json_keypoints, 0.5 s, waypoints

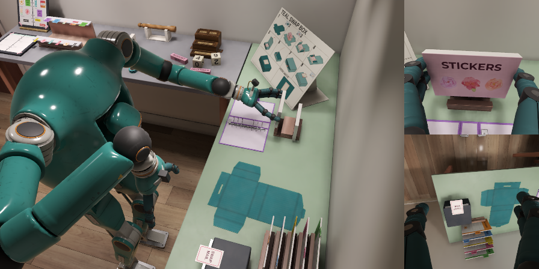R 374 -230 289, 4 18 -98, 0 98 18, 126, tips 0 -75 146, 12 74 147, -12 74 147. L 594 361 116, 97 2 -23, 1 -100 -1, 124, tips 0 70 147, 12 -70 147, -12 -70 148. Base. Camera 640 -627 989, -24 64 -73, 95 30 -5
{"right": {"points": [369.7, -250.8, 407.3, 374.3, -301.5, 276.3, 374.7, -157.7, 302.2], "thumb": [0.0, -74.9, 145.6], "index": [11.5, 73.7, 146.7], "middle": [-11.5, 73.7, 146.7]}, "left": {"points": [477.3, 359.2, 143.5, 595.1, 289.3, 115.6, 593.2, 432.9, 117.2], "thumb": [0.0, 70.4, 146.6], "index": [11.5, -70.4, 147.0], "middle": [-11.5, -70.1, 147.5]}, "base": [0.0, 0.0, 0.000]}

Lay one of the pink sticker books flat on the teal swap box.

{"right": {"points": [368.7, -267.7, 350.4, 377.9, -291.1, 212.2, 377.7, -155.5, 266.4], "middle": [-11.5, 73.6, 146.8]}, "left": {"points": [476.9, 328.7, 191.5, 577.5, 265.3, 125.0, 577.8, 394.4, 127.7], "thumb": [0.0, 54.7, 151.0], "index": [11.5, -57.0, 150.4], "middle": [-11.5, -57.6, 151.4]}, "base": [-0.1, -0.2, 0.000]}
